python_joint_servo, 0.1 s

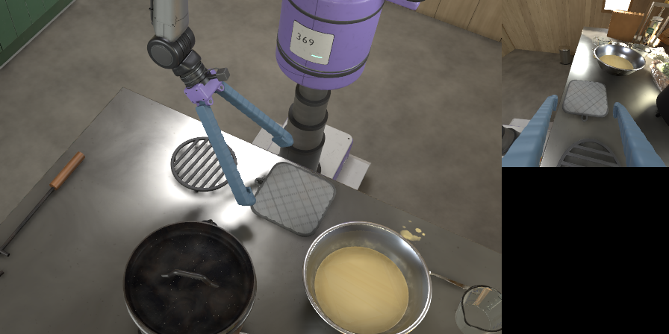R joints 22 54 124 66 43 4, 545 68 67, 1 67 -74, 100 -2 0, 190. Torso joints 360. Camera 1403 372 1343, -54 -22 -81, -45 89 6
arm.servo_j([0.384, 0.935, 2.159, 1.156, 0.753, 0.068])
arm.gripper.move(0.190)
torso.move(0.360)

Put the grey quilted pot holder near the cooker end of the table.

arm.servo_j([0.339, 0.960, 2.172, 1.237, 0.738, 0.016])
